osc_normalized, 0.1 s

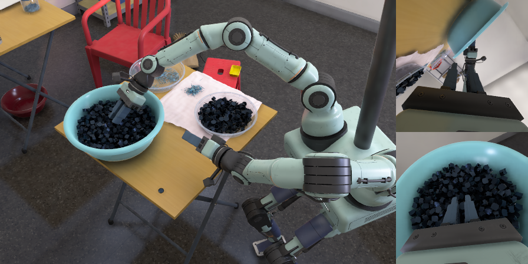R 565 -387 86, 71 20 -68, 26 -97 -1, 17. L 361 -177 129, 45 -88 -14, 55 15 82, 24. Camera 588 573 975, -22 -65 -72, -95 32 0

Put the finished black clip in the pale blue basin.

[0.005, -0.001, -0.003, 0.000, 0.000, 0.000, 1.00, 0.000, 0.000, 0.000, 0.000, 0.000, 0.000, 0.48]
